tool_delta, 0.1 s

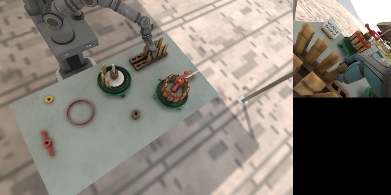R 148 910 704, 0 100 -1, 56 0 -83, 9, tips 13 28 105, 20 49 106, 5 50 106. Base. Camera 1775, 12 92 38, 99 -13 0

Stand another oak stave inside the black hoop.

R500500500500500500491t502517494i499496498m500493497 B500500500
